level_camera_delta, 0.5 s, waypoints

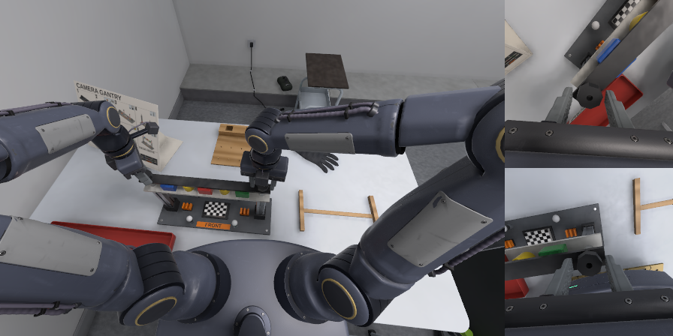R 30 516 268, 0 100 0, 98 0 -18, 45. L -319 517 301, 0 100 0, 51 0 -86, 45. Base. Head 0 58. Camera 788, 0 85 53, 100 0 0

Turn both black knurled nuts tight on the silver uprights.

R500500500500383500500 L500500500500383500500 B500500500 E500499
